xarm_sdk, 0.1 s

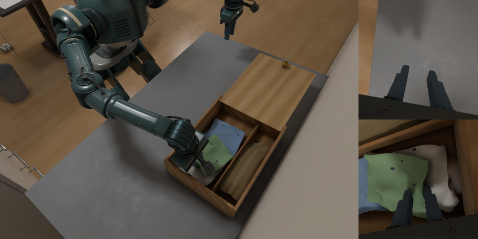R 641 -282 52, 7 24 -97, -1 -97 -24, 20. L 420 266 114, -1 0 -100, 6 -100 0, 32. Base. Camera 841 -560 739, -40 43 -80, 79 62 -6
right.set_servo_cartesian([641.1, -281.7, 51.7, -165.8, -3.6, -1.4])
right.set_gripper_position(152)
left.set_servo_cartesian([420.3, 265.9, 113.9, -180.0, 0.5, 3.4])
left.set_gripper_position(245)
base.move(0.0, 0.0, 0.0)

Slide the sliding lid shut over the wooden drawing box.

right.set_servo_cartesian([641.2, -281.8, 53.0, -165.8, -3.6, -1.5])
base.move(0.0, 0.1, 0.0)
